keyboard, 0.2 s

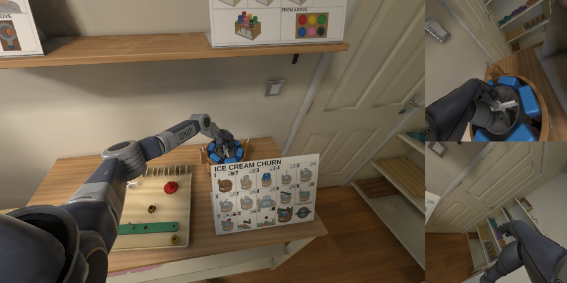R 474 319 118, 39 91 16, 53 -36 77, 96, tips 15 -12 123, 21 106 124, 4 106 125, -13 107 122, -28 104 102. L 62 607 570, 3 100 -2, -85 2 -53, 16, tips 15 -31 125, 24 -63 126, 6 -62 125, -10 -43 56, -22 -42 51. Base. Camera 1598, 0 69 72, 100 0 0

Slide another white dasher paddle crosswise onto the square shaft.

L> x1 thumb -2 12 3 index 1 -10 3 middle 0 -3 1
